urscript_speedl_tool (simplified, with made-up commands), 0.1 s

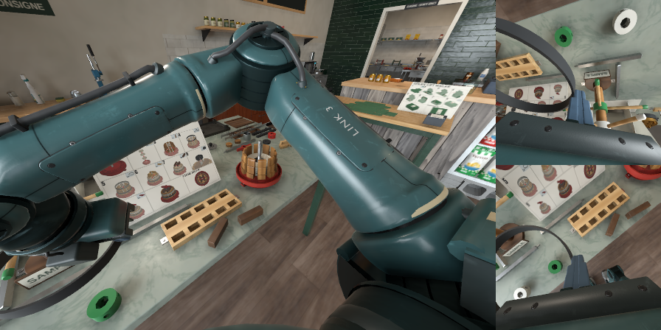R -234 281 181, -8 89 45, 97 -4 25, 0. L -421 282 127, -14 90 42, -96 -2 -27, 0. Base. Camera 528, 0 57 82, 100 0 0

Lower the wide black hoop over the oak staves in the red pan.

right: speedl(in_tool([0.000, 0.000, 0.000, 0.00, 0.00, 0.00]), a=5)
right: rq_move(255)
left: speedl(in_tool([0.000, 0.000, 0.000, 0.00, 0.00, 0.00]), a=5)
left: rq_move(255)
set_base([0.006, -0.011, 0.01])
